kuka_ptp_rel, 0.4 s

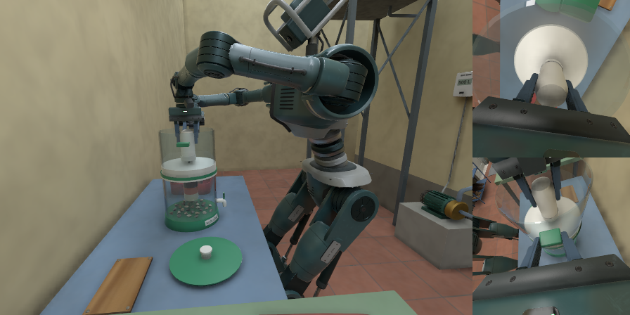R joints 84 67 -88 102 132 -60 -67, 453 -189 315, 3 77 -64, 100 -4 -1, 40. L joints 103 0 -101 75 105 -83 164, 458 -69 309, 0 0 -100, 100 2 0, 51. Torso joints 368. Base. Camera 384 775 441, -12 -96 -23, -99 13 -2

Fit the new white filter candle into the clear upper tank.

R: GRIP(29.9)
L: PTP_REL {A1 -0.34, A2 -0.03, A3 -0.19, A4 0.06, A5 -0.28, A6 0.29, A7 0.08}
L: GRIP(41.7)
